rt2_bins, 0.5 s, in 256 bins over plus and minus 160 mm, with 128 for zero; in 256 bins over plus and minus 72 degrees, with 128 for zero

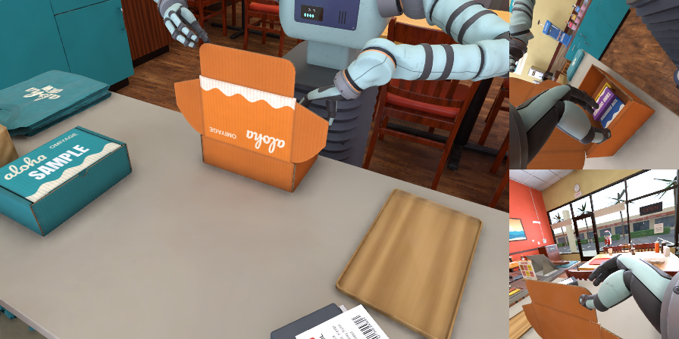R 561 -114 1116, 12 87 -48, 97 0 25, 28, tips 13 19 104, 17 60 105, 3 59 105. L 458 115 922, 20 -7 -98, 2 100 -7, 39, tips 12 -13 104, 18 -65 106, 4 -65 105. Base. Camera 1203 347 1373, -71 -36 -60, -46 89 1

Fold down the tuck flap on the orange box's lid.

0 128 155 114 128 128 128 176 128 129 128 128 128 129 128 128 128 155 132 90 128 128 128 168 128 120 127 128 135 127 128 132 128 128 128 128
